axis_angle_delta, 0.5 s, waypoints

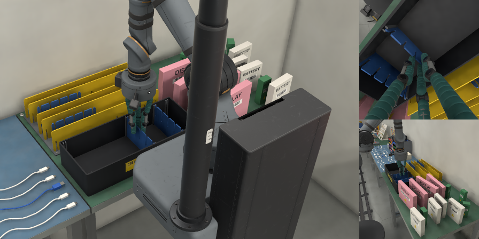R 442 -39 72, 0 1 -100, 0 100 1, 17. Base. Camera -621 689 1187, 59 -49 -64, -60 -80 6

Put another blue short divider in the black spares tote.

position: 0.7 0.5 2.6; rotation: 0.04 0.06 -1.00 3.7
base: 0.0 0.0 0.0
